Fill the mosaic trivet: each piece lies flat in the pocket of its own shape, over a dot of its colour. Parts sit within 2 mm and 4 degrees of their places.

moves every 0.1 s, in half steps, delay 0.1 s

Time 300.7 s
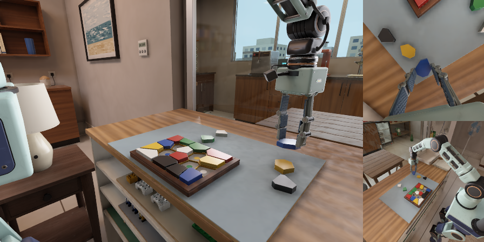C517 R572549369501600500455501589048e503431338

R398498503500460503500
R397500501500458503500
R397500501499458501500
R397500501499458501500
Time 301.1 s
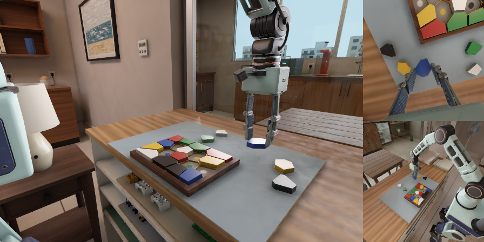C517 R552549370501600500432501574048e497420337

R395500503499458501500
R395500503500458503500
R398500503500460503500
R397500501499458501500
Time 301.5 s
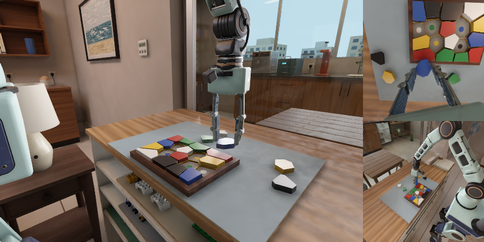C517 R529549371501600500413500549048e488410336

R397500501499458501500
R398500503499458501500
R398500503499458501500
R401502503500460503500
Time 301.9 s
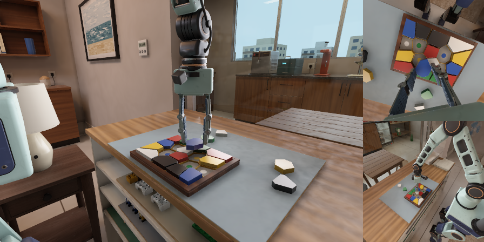C517 R504549372501600500401501514048e477402337

R414506502501466501500
R439508500500476500500
R465508500499486501500
R484506501499494501500
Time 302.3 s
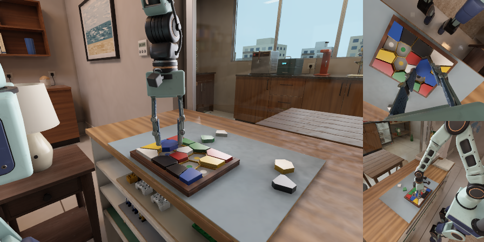C517 R490550372501600500400501495048e472401339

R496504501
R500502500
hold
hold
hold
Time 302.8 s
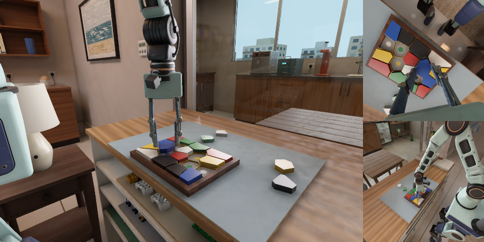C517 R490551372500600500400500494048e472401340

hold
R500504500
R501508499
R503512500
R501512501
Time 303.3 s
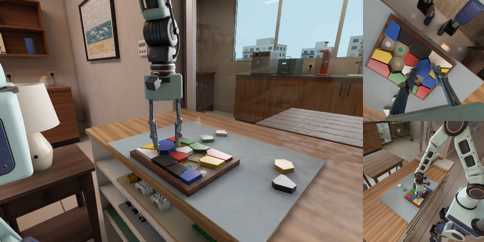C517 R490553372500600500400500494048e472402341

R499510501
R500508500500500500510
R500504500500500500508
hold
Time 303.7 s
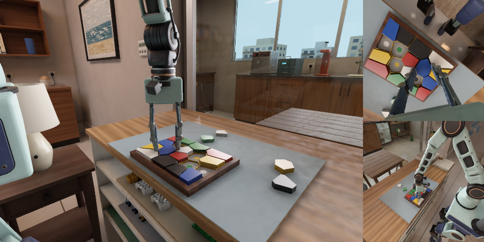C517 R490554372500600500400500494053e473403342

hold
hold
hold
R512492510500514500500
R526484525500528500500
